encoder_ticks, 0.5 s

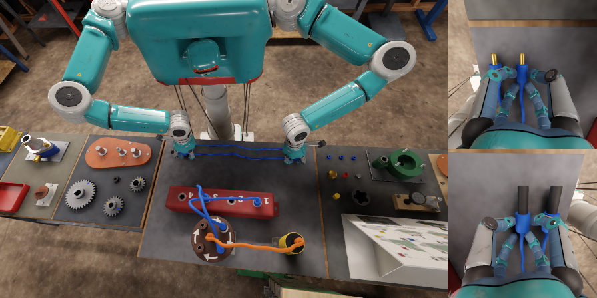R joints 81 28 -100 108 75 -71 -33, 330 -92 858, 0 -12 -99, -68 73 -8, 24, tips 0 -23 123, 24 0 123, 0 14 124, -22 0 124. L joints 55 68 -82 119 63 -77 -69, 351 337 857, 1 19 -98, 74 65 13, 21, tips 0 19 124, 20 0 123, 0 -15 123, -14 0 123. Torso joints 513. Base. Camera 708 143 1628, -45 -9 -89, -5 100 -8
2968,2370,906,3282,2906,1236,1672,24,0,-23,123,24,0,123,0,14,124,-22,0,124,2678,2819,1112,3406,2761,1167,1260,21,0,19,124,20,0,123,0,-15,123,-14,0,123,513,0,0,2048

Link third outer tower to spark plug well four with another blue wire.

2967,2369,904,3282,2913,1232,1671,21,0,-22,123,24,0,123,0,13,123,-12,0,123,2676,2819,1111,3404,2757,1167,1261,0,0,6,117,1,0,114,0,2,114,4,0,114,513,0,0,2048
